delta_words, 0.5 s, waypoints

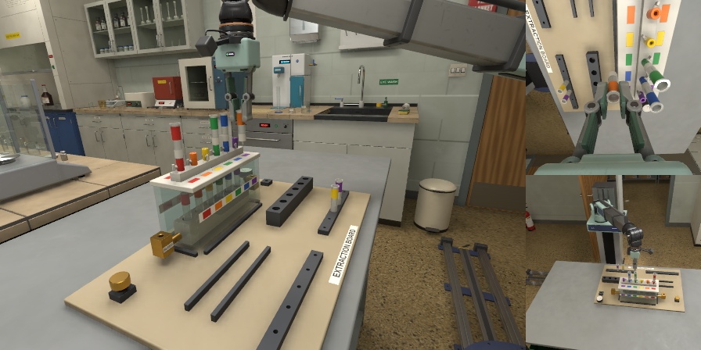R -47 67 582, 0 100 1, -90 -1 44, 14. Base. Camera 1193, -1 32 95, 100 3 0

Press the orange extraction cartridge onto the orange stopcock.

R left 92 up 9 near 47 tipaway 0 close 14 B500500500
